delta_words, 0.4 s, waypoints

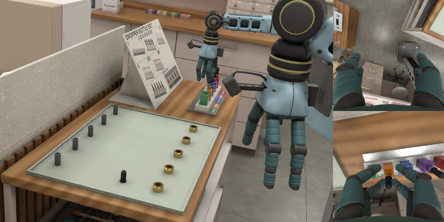R 203 479 1572, 0 100 0, 40 0 92, 28, tips 18 -22 131, 19 22 131, -19 13 131, -19 -13 131. L 192 297 583, 0 100 0, -6 0 100, 112, tips 19 66 131, 19 -66 131, -19 -66 131, -19 66 131. Base. Camera 1459, 4 38 93, 99 -10 0

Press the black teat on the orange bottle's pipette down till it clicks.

R down 11t500500500i500500500m500492497r500508497 L right 0 tipaway 0 B500500500
